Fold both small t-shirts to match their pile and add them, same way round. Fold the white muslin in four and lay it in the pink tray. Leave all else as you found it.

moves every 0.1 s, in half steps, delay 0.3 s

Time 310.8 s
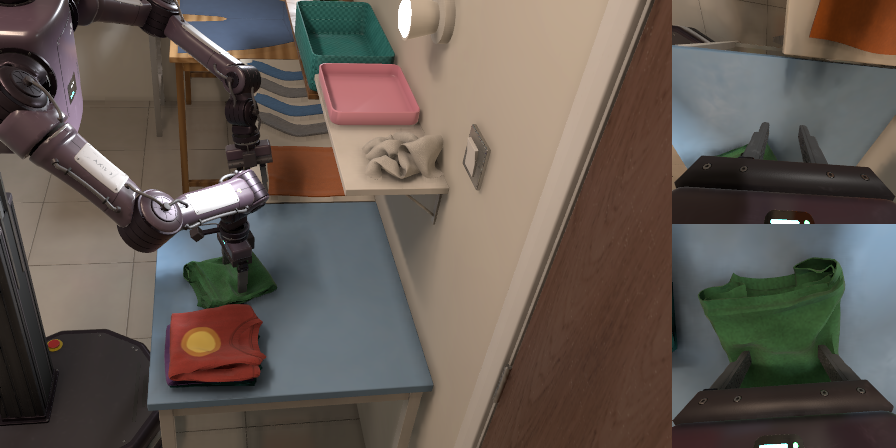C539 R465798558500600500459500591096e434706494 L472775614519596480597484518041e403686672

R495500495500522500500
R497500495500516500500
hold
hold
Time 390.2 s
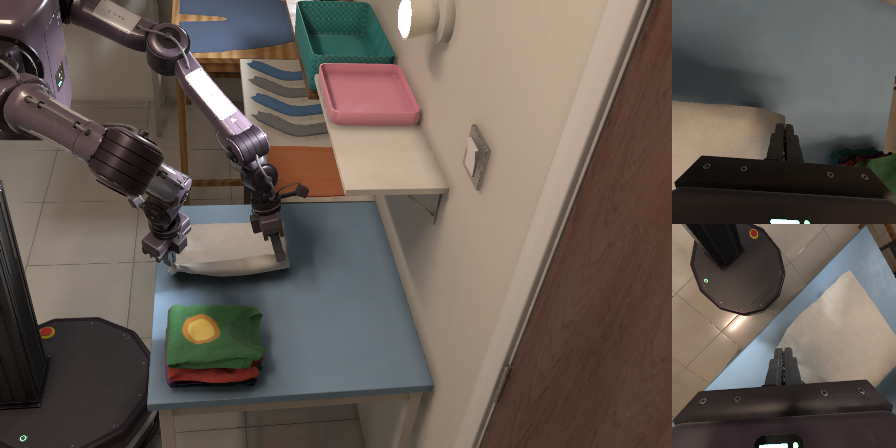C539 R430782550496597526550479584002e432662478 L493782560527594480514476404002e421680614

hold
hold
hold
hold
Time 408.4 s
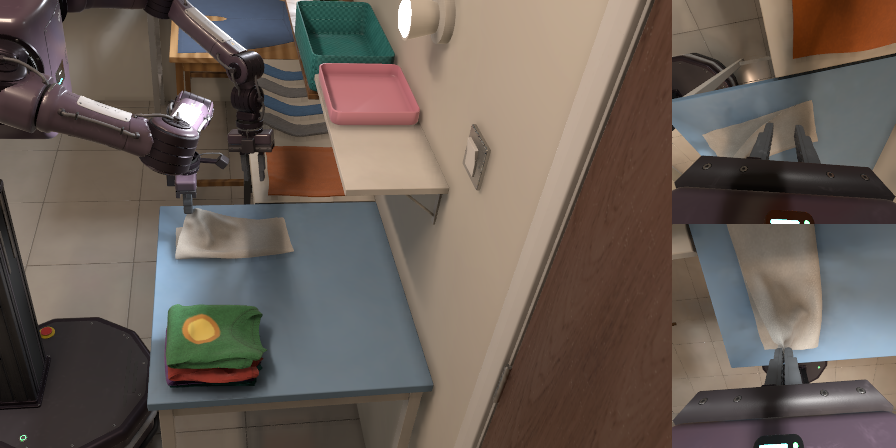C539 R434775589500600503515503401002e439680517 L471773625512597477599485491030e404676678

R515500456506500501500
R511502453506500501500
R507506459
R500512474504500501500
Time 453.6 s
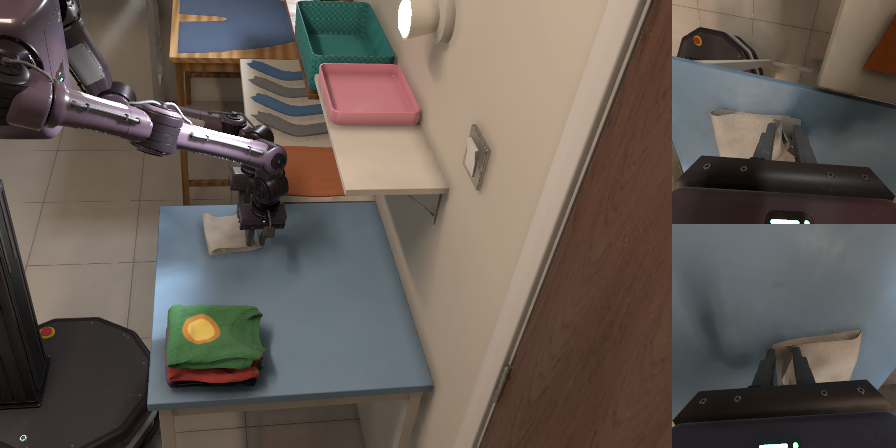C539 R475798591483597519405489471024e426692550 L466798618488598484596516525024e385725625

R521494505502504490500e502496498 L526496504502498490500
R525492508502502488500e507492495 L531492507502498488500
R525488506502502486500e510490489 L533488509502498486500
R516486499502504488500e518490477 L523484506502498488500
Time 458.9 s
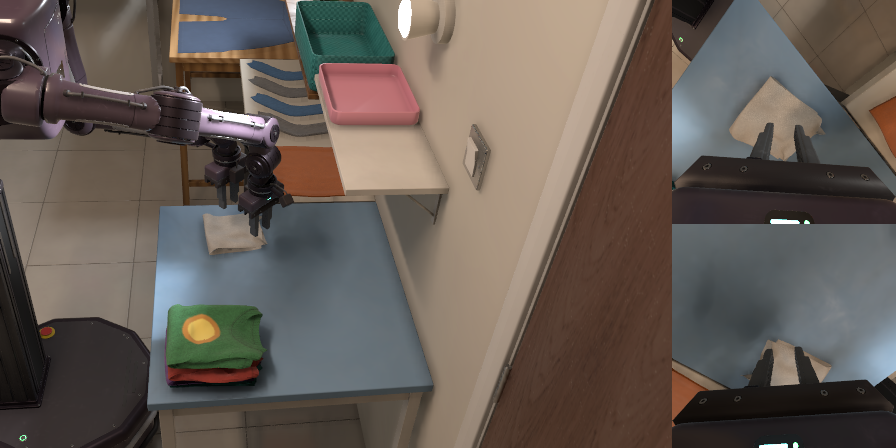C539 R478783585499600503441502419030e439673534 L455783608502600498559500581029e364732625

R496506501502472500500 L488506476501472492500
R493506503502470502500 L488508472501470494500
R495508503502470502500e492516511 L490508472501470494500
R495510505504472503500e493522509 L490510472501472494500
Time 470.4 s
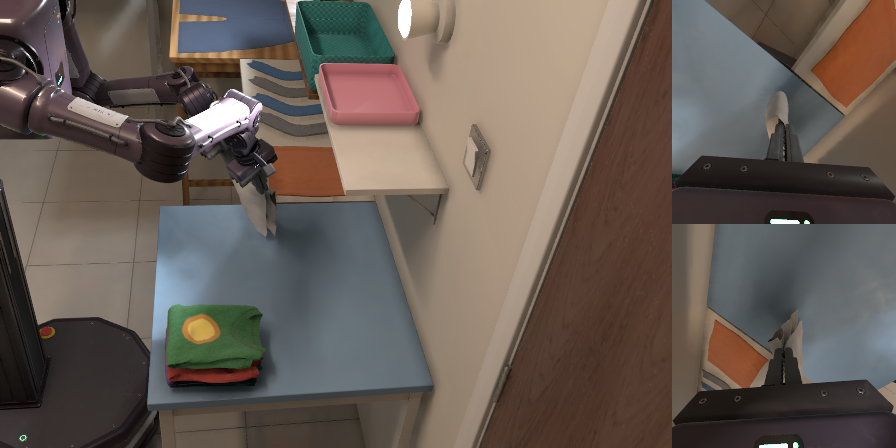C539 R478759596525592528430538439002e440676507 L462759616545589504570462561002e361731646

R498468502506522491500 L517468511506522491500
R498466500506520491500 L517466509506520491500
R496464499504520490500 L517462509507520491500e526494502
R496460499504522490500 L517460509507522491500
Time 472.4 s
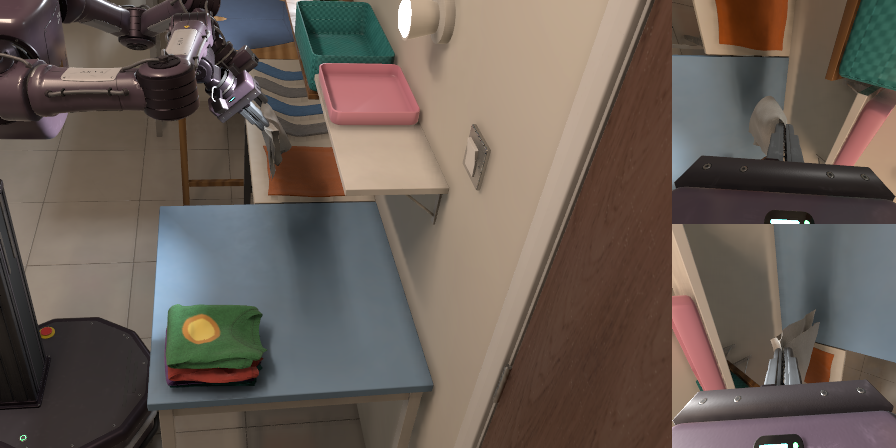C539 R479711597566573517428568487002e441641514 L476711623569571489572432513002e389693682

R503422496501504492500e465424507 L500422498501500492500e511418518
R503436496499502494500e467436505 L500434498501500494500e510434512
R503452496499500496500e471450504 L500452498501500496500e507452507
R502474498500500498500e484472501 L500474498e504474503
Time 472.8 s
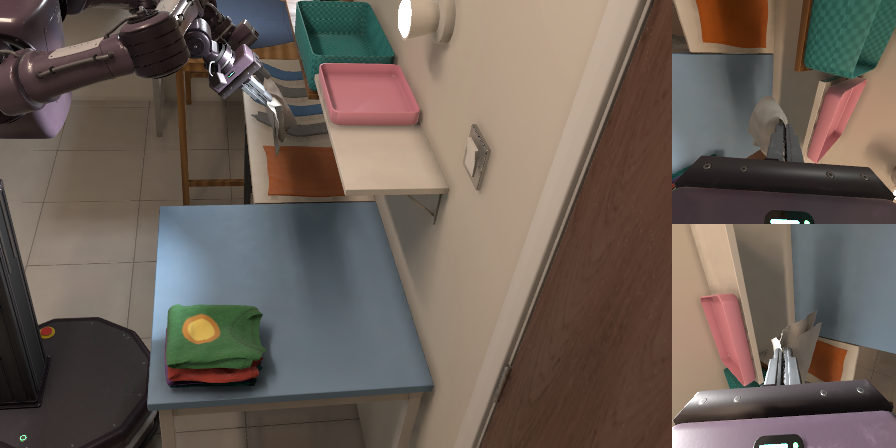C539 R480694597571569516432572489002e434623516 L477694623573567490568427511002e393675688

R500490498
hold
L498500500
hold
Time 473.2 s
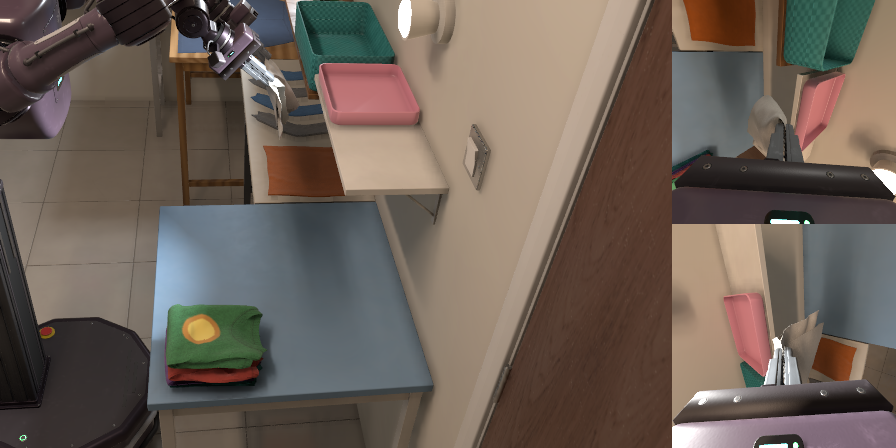C539 R481685597573567516434574490002e430616516 L477685623575565490566426510002e394668689

hold
R497498495
hold
hold
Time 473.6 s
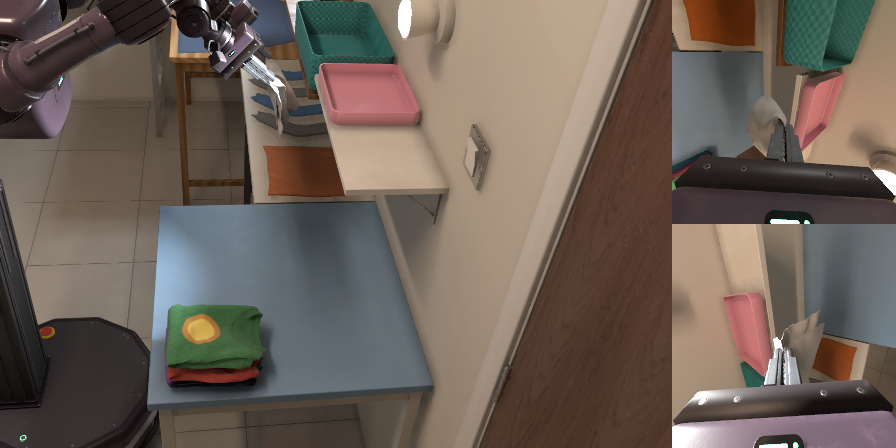C539 R481686597572567516434574490002e430616516 L477686623575565490566426511002e394668689

hold
hold
hold
hold
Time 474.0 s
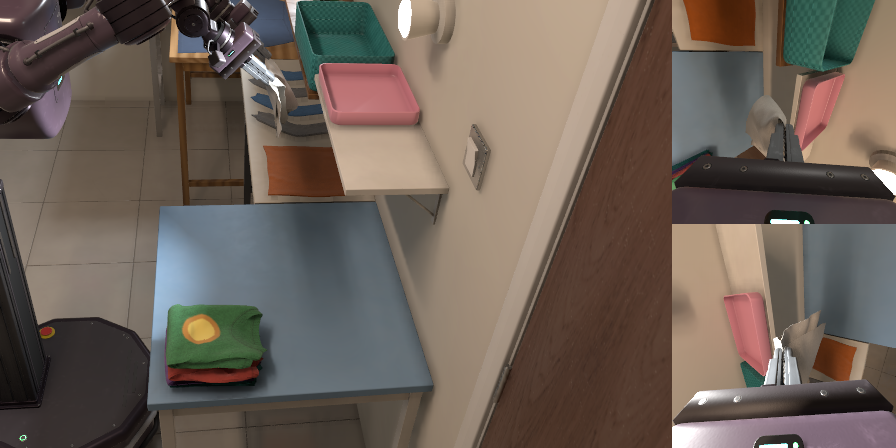C539 R481685597572567516434574490002e430616516 L477686623575565490566426511002e394668689

hold
hold
hold
R499486496500500498500 L498484498502500498500e502482502
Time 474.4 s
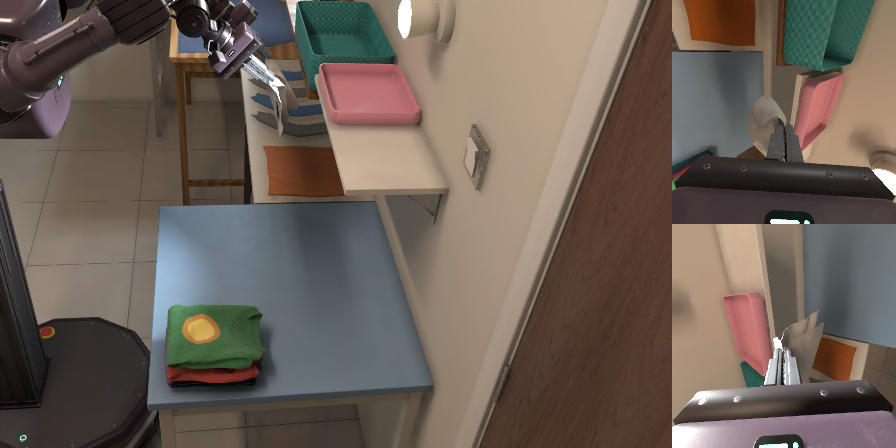C539 R481685597572567516434574490002e430616516 L477686623575565490566426511002e394668689

R501470496501500496500e486480500 L498468498503500496500e501466504
R503454496501502494500e473464502 L502452498501500494500e499454504
R505442497501502494500e476470500 L506442499501500494500e499448504
R511436498501500492500e483480495 L510436500501500492500e500444500
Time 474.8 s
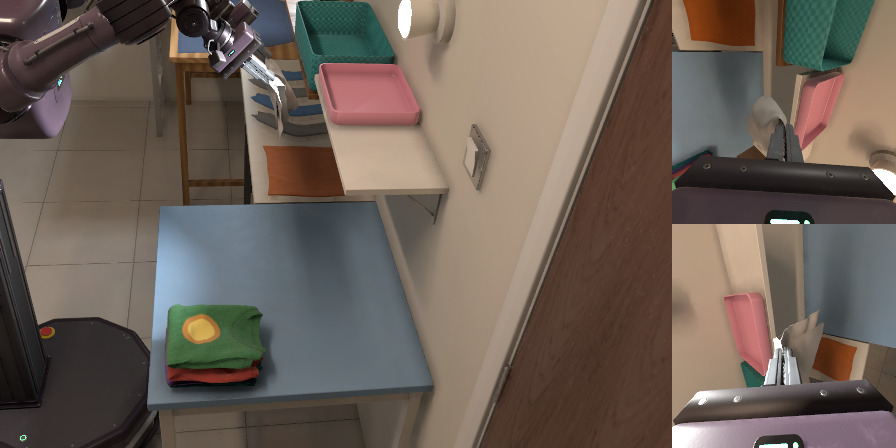C539 R481684597573566517434575490002e428614516 L478684623576565490565425510002e394664690

R519438497501500492500e487486494 L516436499501500492500e498444500
R523444498501500492500e490488496 L522440499501500492500e496446497
R524444500501500492500 L524442502501500492500e495448495
R530444501501500492500 L530442503502498490500e495450493
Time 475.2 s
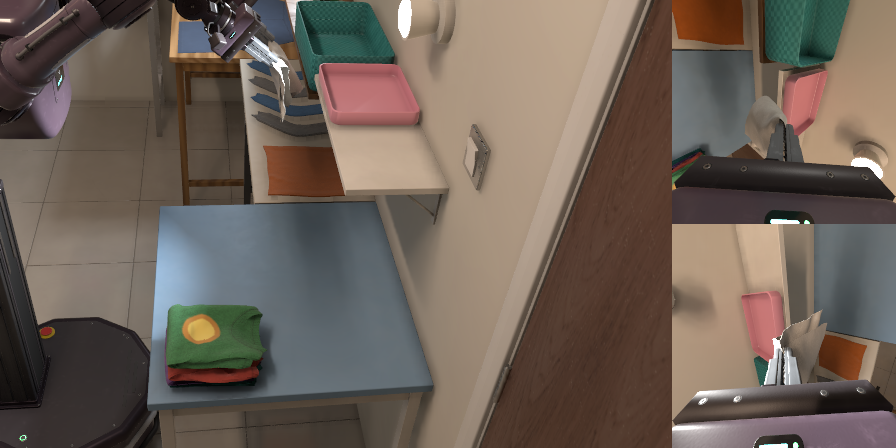C539 R483671598576562517438578490002e423608515 L479672623579561490562422509002e393652690

R536444502502500490500 L536440504502498490500e500454490
R542450501502500490500 L542446503504500490500e508470487
R548458502499502492500 L548456504504500490500e515484484
R552472502501502492500 L552470504501500492500e517492484
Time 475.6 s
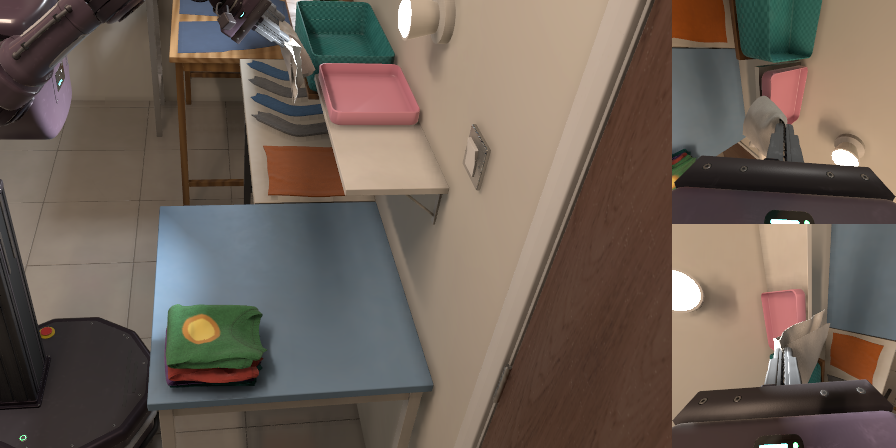C539 R490659598580558518443581491002e421606515 L486660624582556491557418509002e392641689

R554484505501500492500e519520509 L554482505501500492500
R556492503501500492500 L556488505501500492500
R558496503501500492500 L560492503501500492500e529514480
R560496503501500494500 L562494506501500494500e532518479
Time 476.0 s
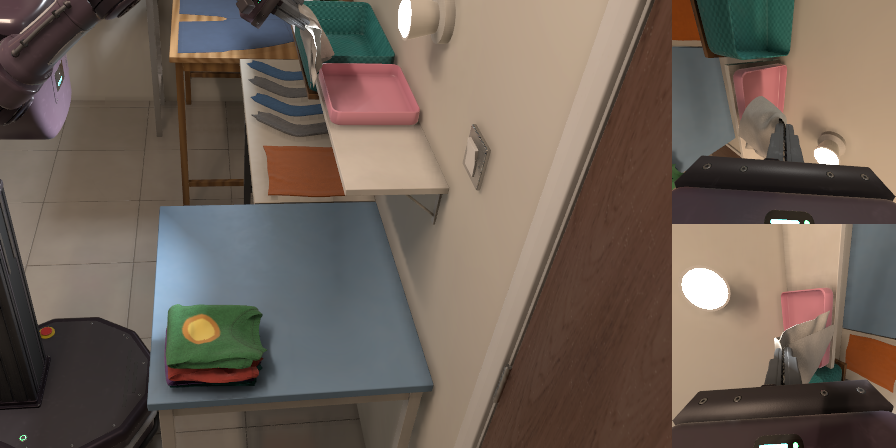C539 R501651600583553517447585492002e423607517 L497652625585552491552415508002e395639686

R562496504501500494500 L562494506501498494500e528508476
R562498504501500494500 L562494506501498492500
R562500504501500494500 L562496506
R562502506 L562500508501500496500
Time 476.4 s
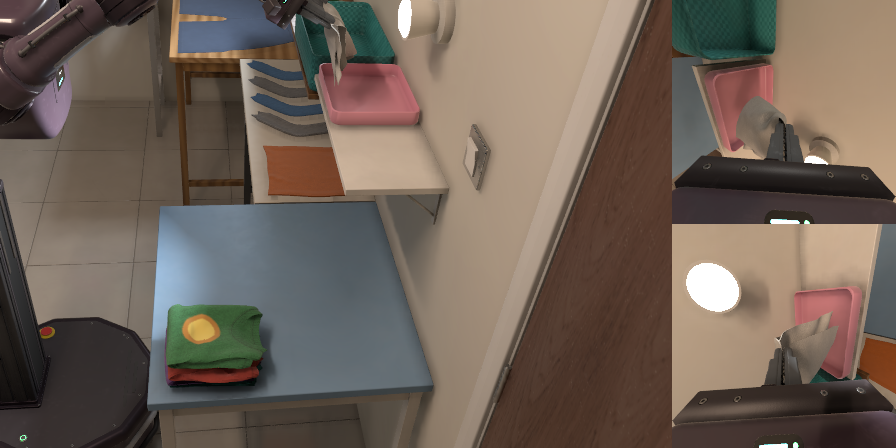C539 R515650601585550518451587492002e426611521 L511651627587548491549413508002e401641681

R562504506501500496500 L562502508501500496500
R560508507501500496500 L560506507
R558510507 L558508507
R552518504 L554514506
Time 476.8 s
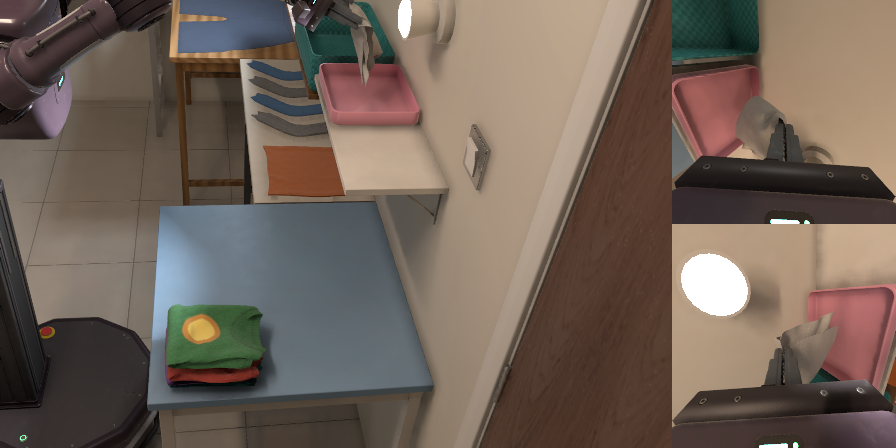C539 R529651603586547518453588493002e429617528 L525651629589546492546412507002e406641676

R546522503500500500500 L548520506
R536524502 L536520504
R522520501500500500500 L522516501502500500500
R506510499 L508508499
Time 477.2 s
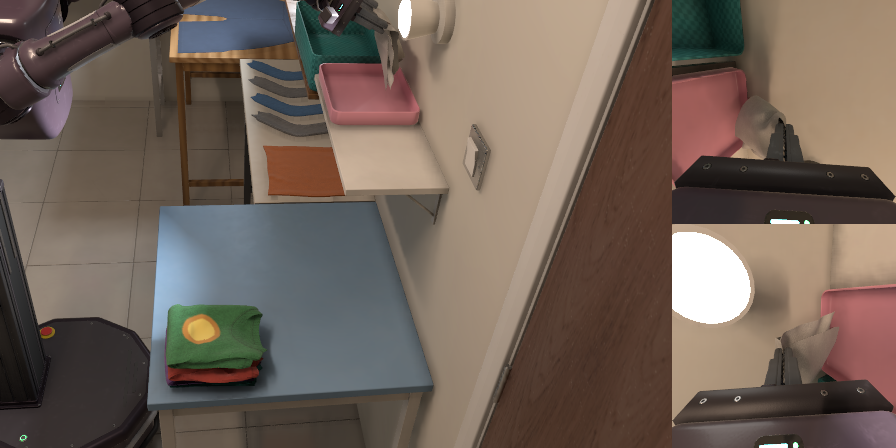C539 R542654605587546518454589493002e432624536 L538654631589545492546411507002e412642669

R497502495 L498500498500500500500
hold
hold
hold
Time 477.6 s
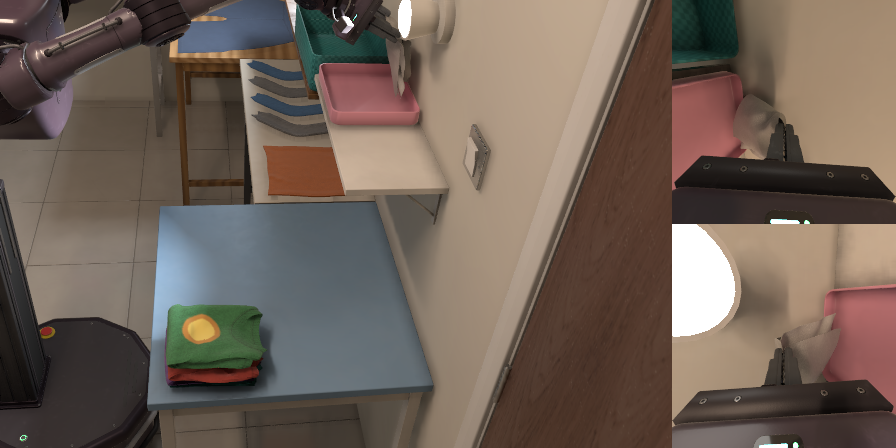C539 R547657606587547518454588492002e432628540 L543657632589546492546412507002e413643666

hold
hold
hold
hold
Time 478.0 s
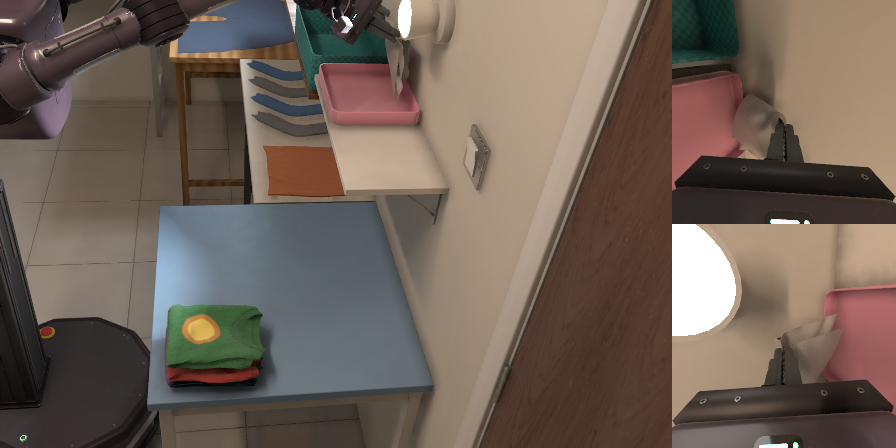C539 R547657606587547518454588492002e432628540 L543657631589546492546412507002e413643666

hold
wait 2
R495504495 L496504497
R493510495500500502500 L494508497500500502500
R491516494 L490514496
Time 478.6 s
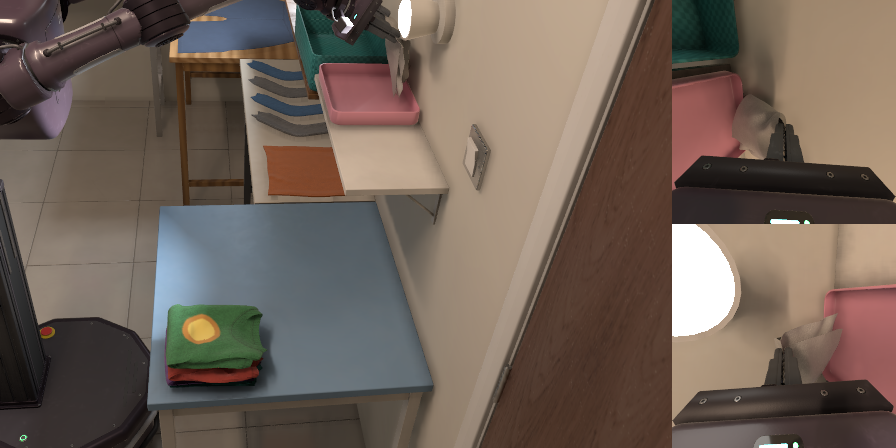C539 R547657606587547518454588492002e432628540 L543657631589546492546412507002e413643666

R487520494499500504500e501506504 L486520496500500502500
R485522494e501504504 L486524496499500504500
R487520494499500504500 L486522496499500504500
R487522494501500506500 L486520496499500506500
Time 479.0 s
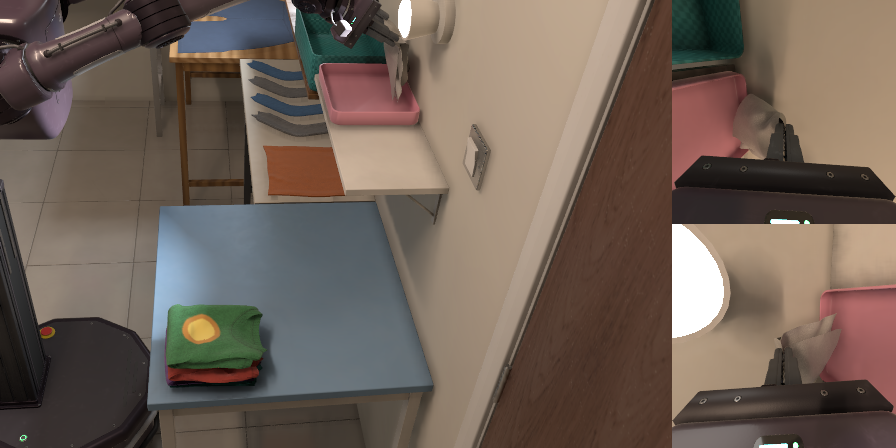C539 R546661606586548518452587492002e433628539 L542661631588547492548412507002e413645668

R487524494501500508500 L486522496499500508500
R485524494498500510500 L486524496500500510500
R485524494498502510500 L486522496500500510500
R485522494498502510500 L486520496498500510500e506496489
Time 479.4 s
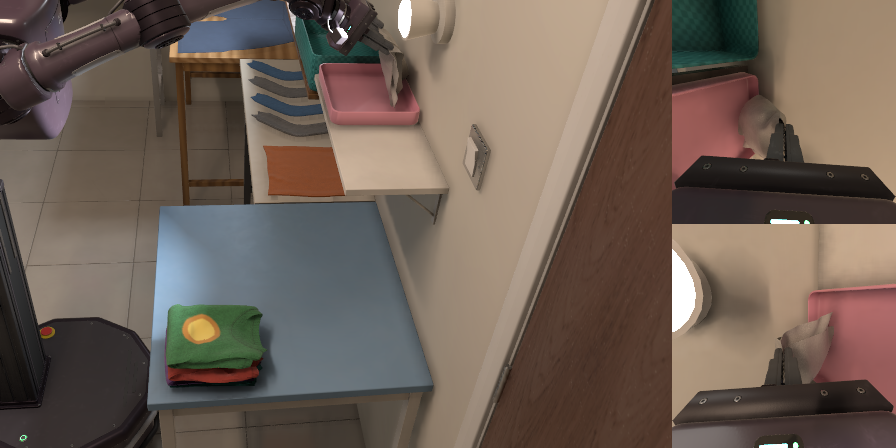C539 R543666605583552518448585492002e433628537 L539666631586551491552415508002e413646668

R483522493498500510500 L485522496498500510500
R483522493498500510500 L483520495498500510500
R483522493498500512500 L483522495498500512500
R483520493498500512500 L483520495498500512500
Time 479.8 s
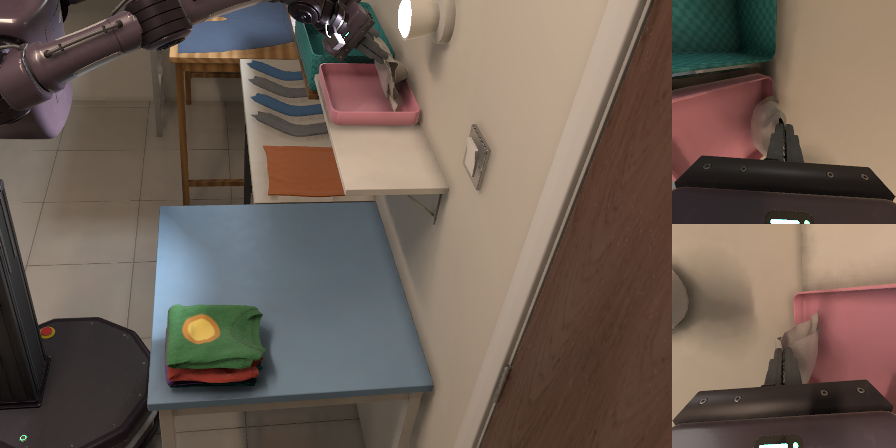C539 R541671605579559517442581491002e434629538 L537671631581557491558419509002e413646668

R483520493498500512500 L483520495498500512500
R481520493498500512500 L483520495500498512500
R481518493498500510500 L483518495500498510500
R485514494499500508500 L485512496499500508500
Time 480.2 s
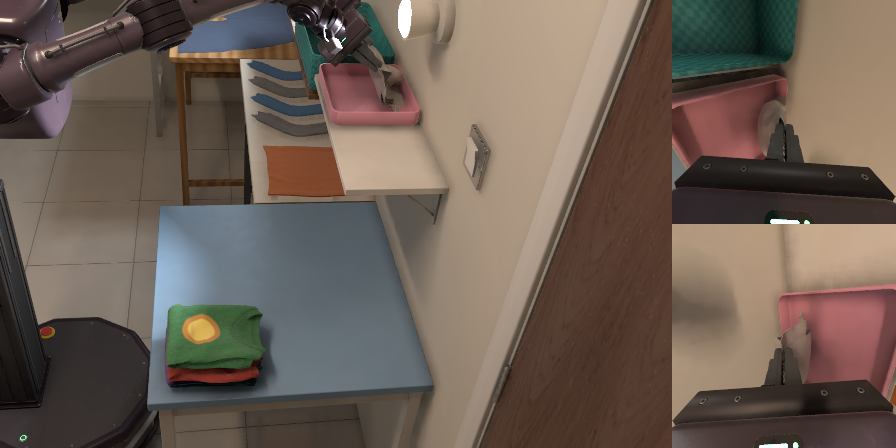C539 R538676605574566516435575490002e434630539 L534676630576564490565424510002e414646667

R487510494499500506500 L488510496499502506500
L492504497
hold
hold
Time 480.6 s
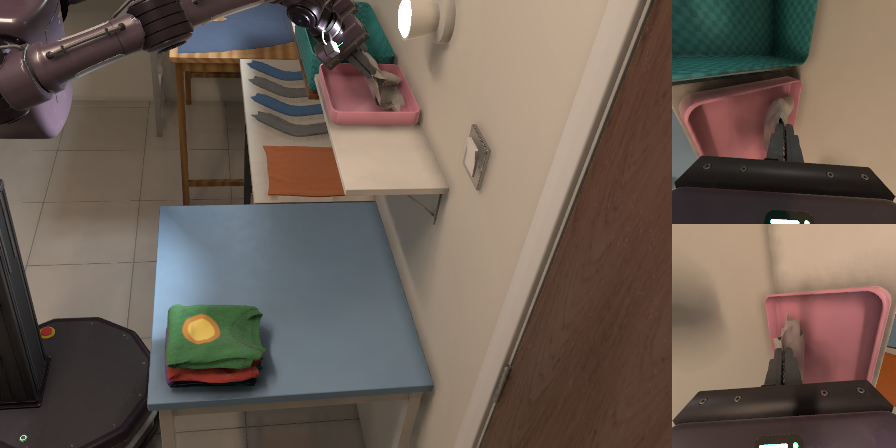C539 R535680604569570516431571489002e434630539 L532680630572569489569429511002e414646666

hold
hold
R495500493
L497496495
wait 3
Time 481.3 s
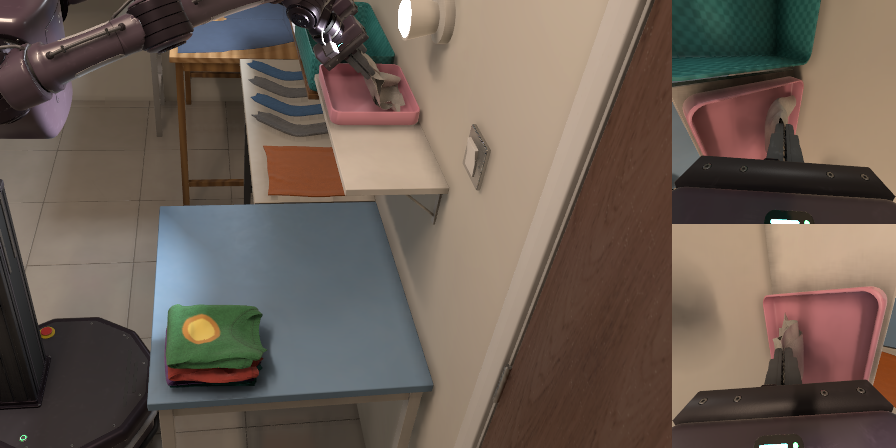C539 R535680604569570516430571489002e434630539 L531680630572569489570429510002e414646666

R493502495499500504500 L492502497500500502500
R489506494499500506500 L486506496499500506500
R483512493499500508500 L482510497499498508500
R479516493498502510500 L481512495498498510500
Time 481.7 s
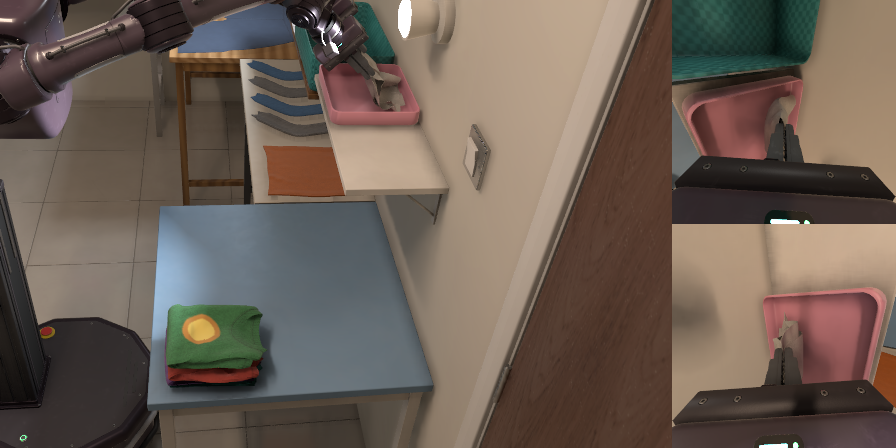C539 R535680604569571516430570489002e434631539 L531680629571569489570429510002e414646666

R477516492498502512500 L479516495500500512500
R477516492498500512500 L479516495498500514500
R477516492498500512500 L478516497498500514500
R477516492498500514500 L479516495498500512500
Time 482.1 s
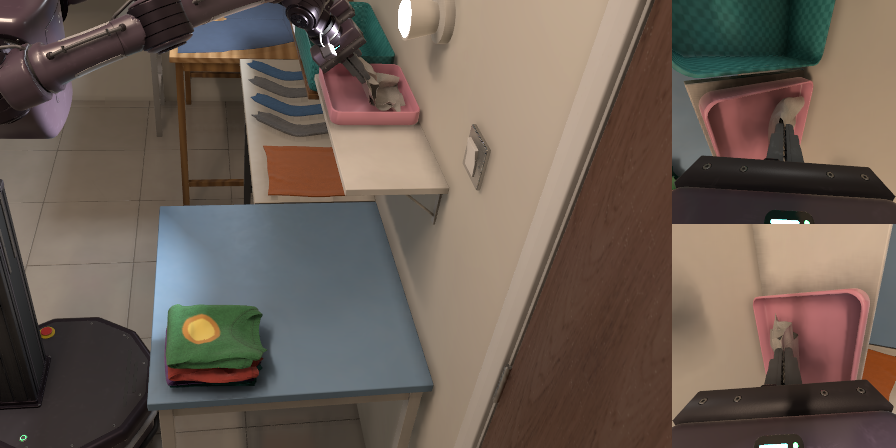C539 R532683603563576514425565489002e434631540 L528683629566574489575435511002e415646666

R479516493498500514500 L479516495498500512500
R477518492498500512500 L479518495498500514500
R477520492498500514500 L479518495500500514500
R477520490497500516500 L479516495500500514500
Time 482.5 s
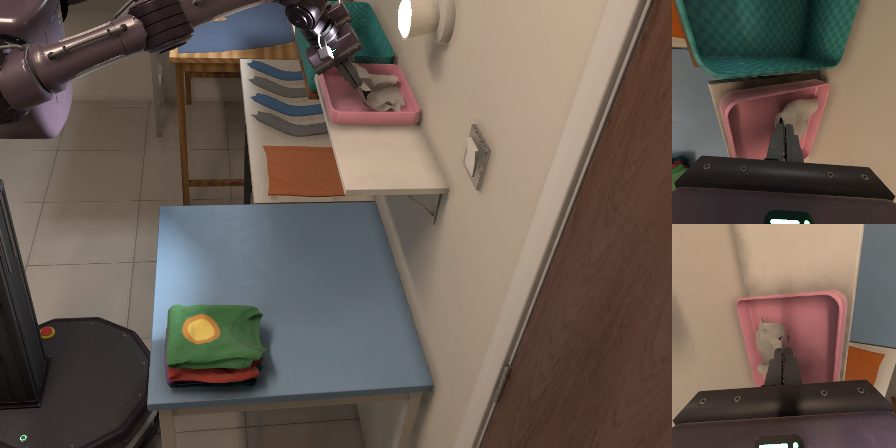C539 R528687603556582513419557487002e434632542 L524687628559580487581442513002e415646664

R477518490498500514500 L481516495498500514500
R477518490498500514500 L481518495497500516500
R479520491497502516500e487528544 L479518495497500516500
R479518493498502514500e485528542 L481516495500500514500e508490473
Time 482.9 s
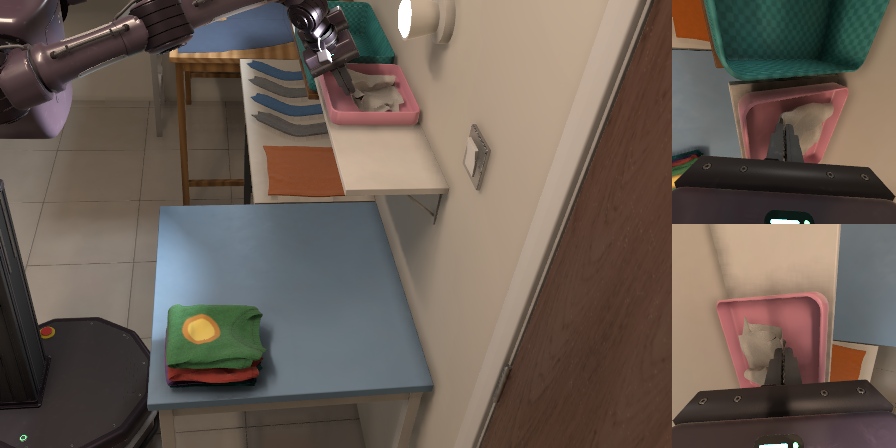C539 R524691602547588512413548486002e433635546 L520691628550585486586452513002e417646661

R481512493498500510500e491524531 L484514497500500510500e508488475
R483510491499500506500e495520519 L488506498499500506500e507492479
Re498514512 L490504496499500504500e505498481
R489504492500500502500
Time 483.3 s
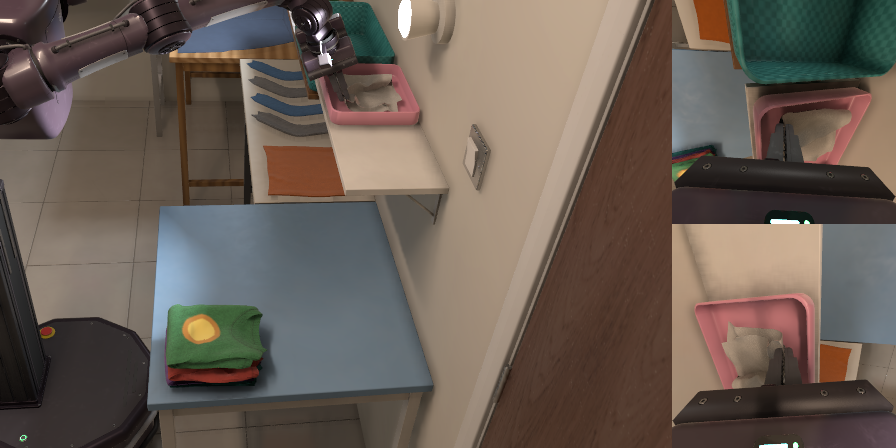C539 R521695602538592511409539486002e430638554 L517695627541590485591461514002e418644657

R491502493
hold
hold
hold
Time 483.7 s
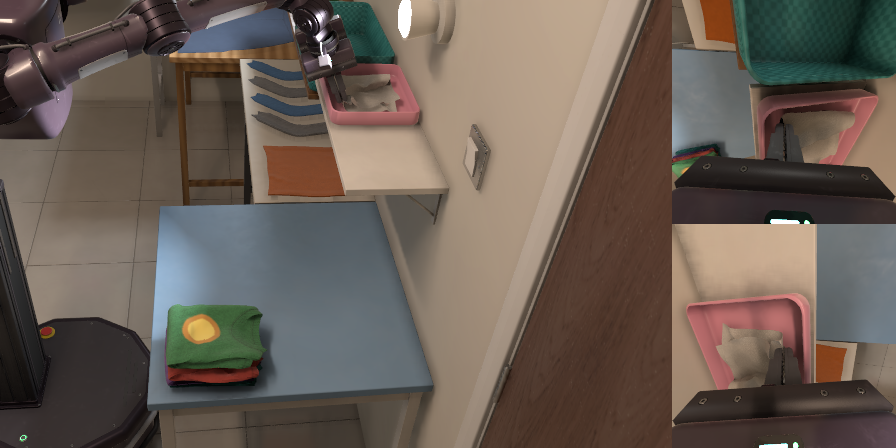C539 R521696602536593510408537486002e430640555 L517695627540591485592462514002e418643657

hold
hold
L494500497
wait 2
R493500493500500500510 L496500499500500500510
R493498493500500500507e503498496 L498500500500500500507
R493498493 L498498498e505488483
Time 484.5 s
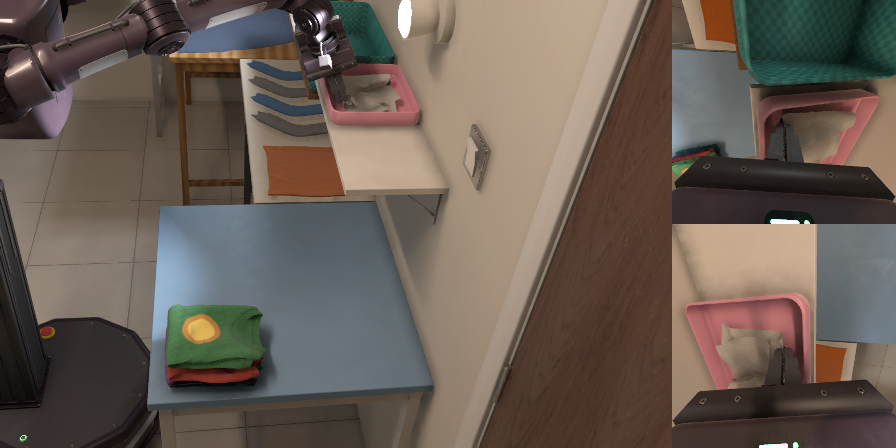C539 R521696602536593510408537486002e430640555 L516696627540591485592462514002e418644657

R495498491500500498511 L497498495500500500511
L497496495
R495498493502500500509 L496498497500500500509
R495498495e499506504 L498498498e505492483
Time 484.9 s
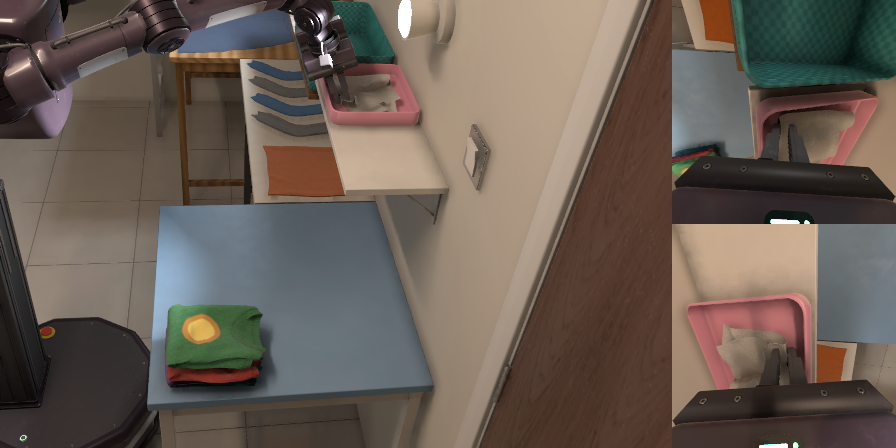C539 R521696602536593510408537486008e430638554 L517696627540591484592462514008e418642656

R493500495500500500500e500502502 Le503490484
R493498493e500504502
hold
hold
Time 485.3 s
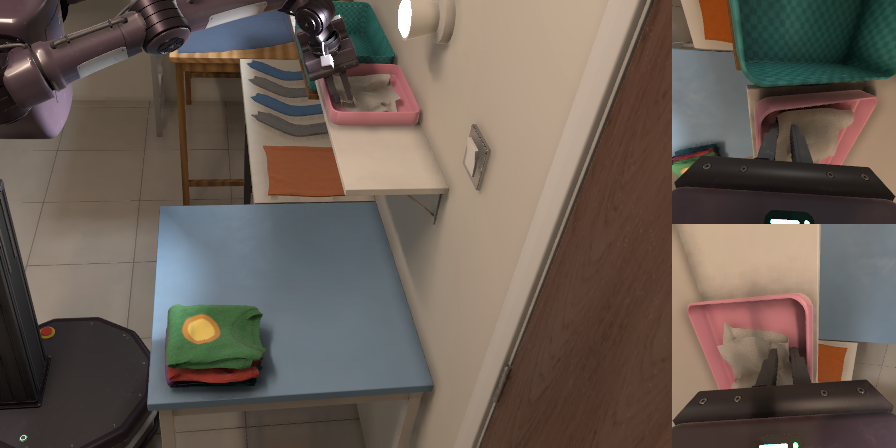C539 R522696602536593510408537486017e430638554 L518696627539591484592463514017e418640656

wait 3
R491502493
R489502492 L494498497
R489500492
hold
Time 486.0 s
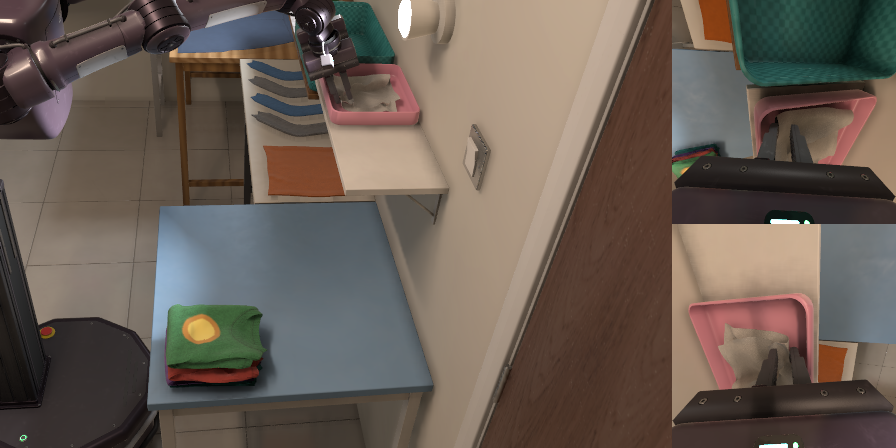C539 R522695602536593510408537486017e430638554 L518695627540591484592462514017e418640656

hold
hold
R493494493500500498500 L496494497
R493488493 L494486497500500498503
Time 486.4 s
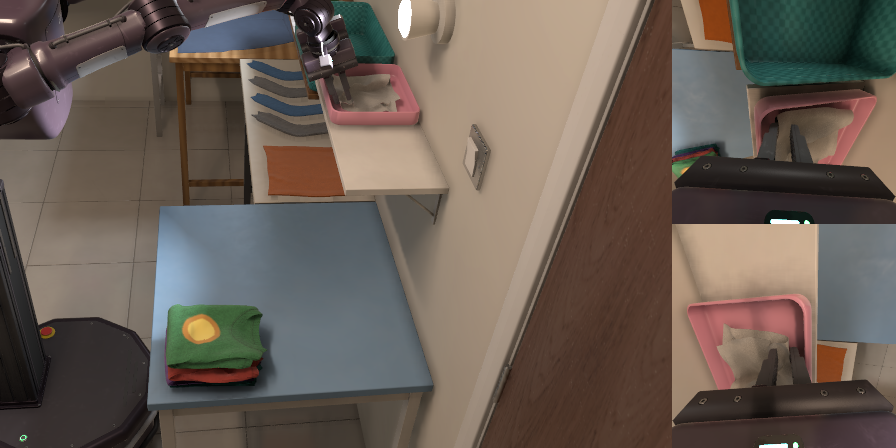C539 R521696602536593510408537486017e430637553 L517695627540591484592462514017e418640656

R493480493501500496500 L494478497501500496500
R491474494501500496503 L494472497503500494500
R491470493501500494500 L494470497503500494500
R491472493501500494500 L494470497501500494500
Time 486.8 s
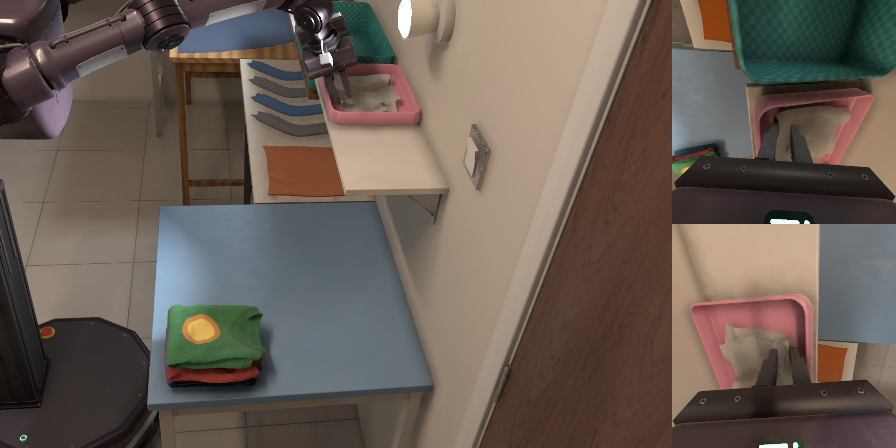C539 R521693602538592511409539486017e430635552 L518693627541590484591461514017e417639656

R493472491503500492500 L494470499501500492500e493486507
R493472493503500492500 L494470499501500492500
R493470491502500490500 L494470501502500490500
R493470491502500490500 L494470499502500490500
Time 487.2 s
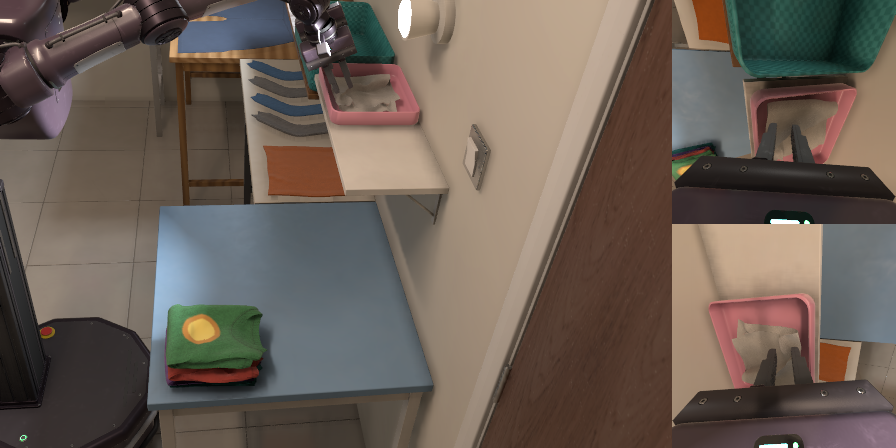C539 R521687602542590512411543486020e430630548 L517686627545588486589456513020e415636659

R493470491502500490500 L494470501502500490500
R495472491501500492500 L494470501501500492500
R495480491501500494500 L496476501501500494500
R497484493501500494500 L498484500501500494500
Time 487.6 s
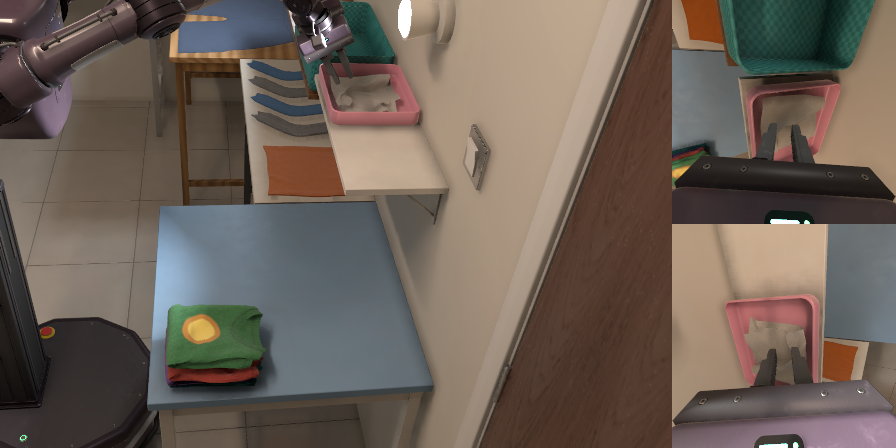C539 R521680600548587513414550487020e430624541 L517680628552585487586450513020e413634663

R497492495
hold
L496498499
hold
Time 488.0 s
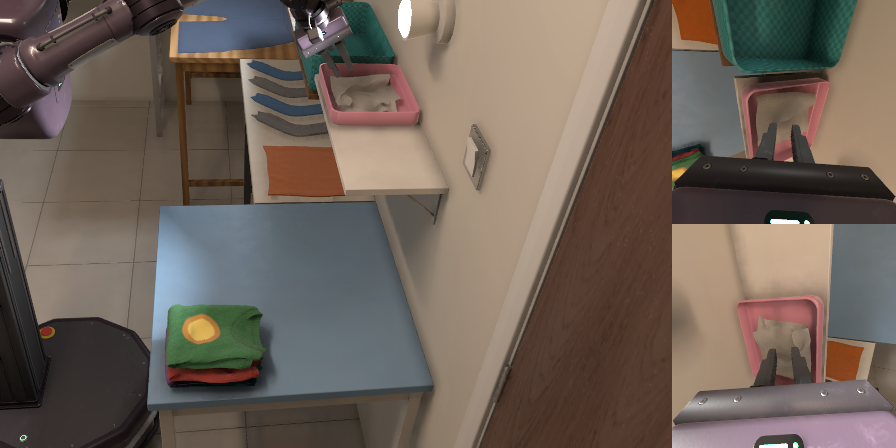C539 R521677600552585513416553487020e430622538 L517676629555583487584447513020e411634665

hold
hold
R496498497
R498498498
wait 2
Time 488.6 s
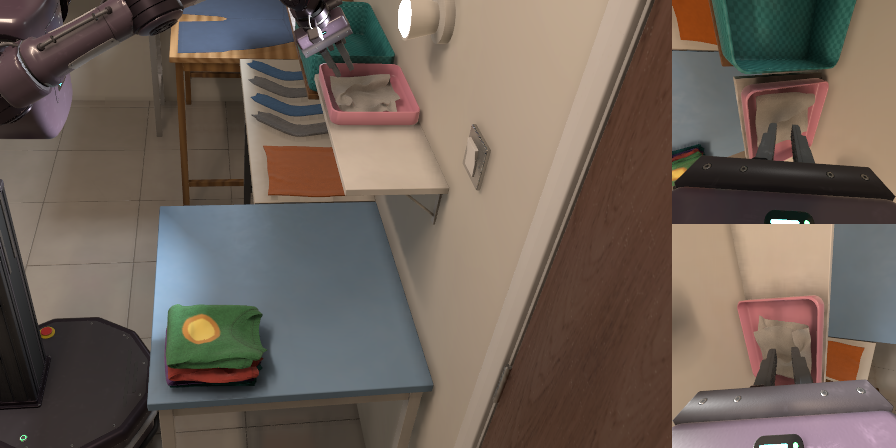C539 R521677600552585513416553487020e430622538 L517676629555583487584447513020e411634665

hold
R492496489 L499498496504506499500
R487492482500500500505 L501496494509510497500
R480486473 L506492491513516494500
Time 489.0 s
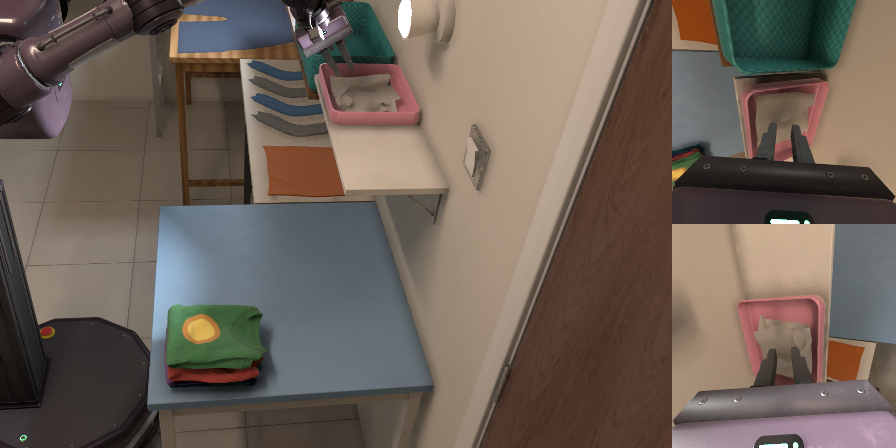C539 R521677600552585513416553487020e430622539 L517676629555583487584447513020e411634665

R475484468502500500508 L508492489516520490497
R473486463 L508492487518522491500
R473488463500500500512 L510492487520524491500
R475488466 L512494488520524489500
